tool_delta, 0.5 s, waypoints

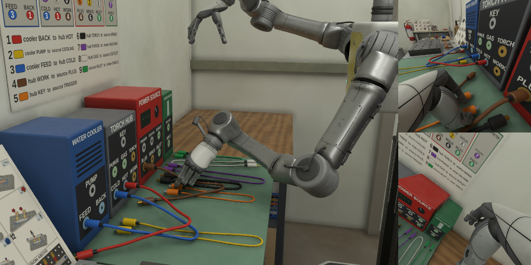R 32 56 1472, 0 100 0, -97 0 22, 104, tips 9 -10 133, 25 112 135, 7 113 135, -11 113 131. L -62 477 1140, -53 84 14, 23 -2 97, 10, tips 15 -32 135, 16 -69 136, 7 -47 80, -11 -44 72. Base. Camera 507, 0 27 96, 100 0 0

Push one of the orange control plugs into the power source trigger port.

R501499499500499500500 L494500514500500500501t500500500i500499500m500500500r500500499 B500499500
